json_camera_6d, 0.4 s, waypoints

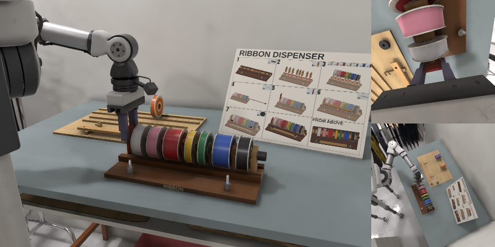R -150 27 835, 2 94 33, -35 31 -88, 36. Base. Camera 383, -2 -94 -33
{"arm": {"position": [-0.150, 0.027, 0.835], "rotation": [0.936, 0.100, -0.337, -0.351, 0.313, -0.882], "gripper": 0.036}, "base": [0.000, 0.000, 0.000]}

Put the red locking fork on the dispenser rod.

{"arm": {"position": [-0.150, 0.035, 0.837], "rotation": [0.939, 0.089, -0.332, -0.343, 0.313, -0.886], "gripper": 0.029}, "base": [0.000, 0.000, 0.000]}
